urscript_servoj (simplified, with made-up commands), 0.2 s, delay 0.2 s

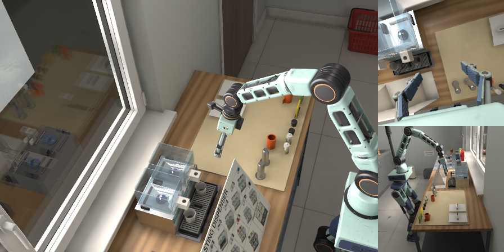R joints 15 29 4 98 1 42 -12, 577 -103 232, 19 0 -98, 1 -100 0, 115. Torso joints 415. Base. Camera 203 919 1583, 30 -59 -75, -93 -36 -8
servoj([0.2599, 0.5028, 0.0686, 1.7119, 0.0135, 0.7394, -0.2174])
rq_move(43)
set_torso([0.415])
set_base([0.000, 0.000, 0.0000])

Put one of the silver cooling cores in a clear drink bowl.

servoj([0.4375, 0.4363, 0.0795, 1.9320, 0.0570, 0.6129, -0.4183])
set_base([0.000, 0.000, -0.0001])
